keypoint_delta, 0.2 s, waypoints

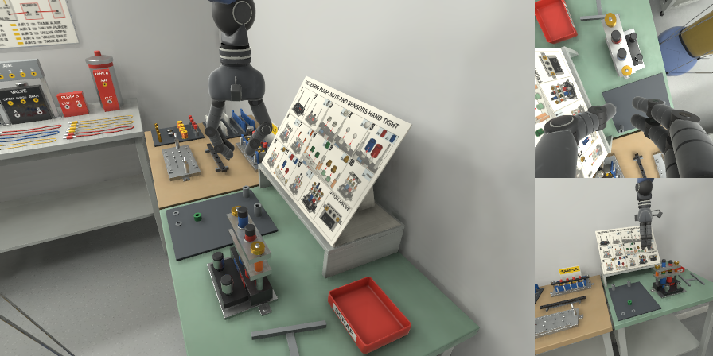R -68 300 616, -3 100 -1, -100 -3 -1, 24, tips 0 -24 177, 15 22 178, -15 22 178. Camera 1435, -1 53 85, 100 2 0

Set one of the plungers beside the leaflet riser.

R502511481503500502495499495t500499500i500501500m500501500
